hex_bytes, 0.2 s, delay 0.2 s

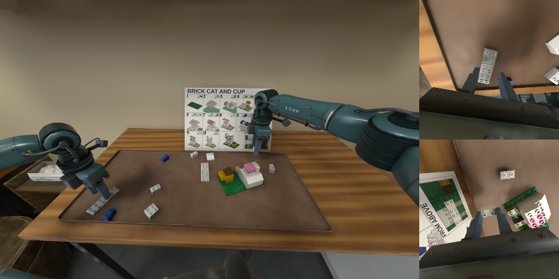R 193 366 464, 1 100 0, -3 0 -100, 30. L -347 392 269, 0 100 0, 94 0 -34, 42. Base. Camera 442, 0 57 82, 100 0 0

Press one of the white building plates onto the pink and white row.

6639E37D47FE807631FFF8008008008008008009D6800800800
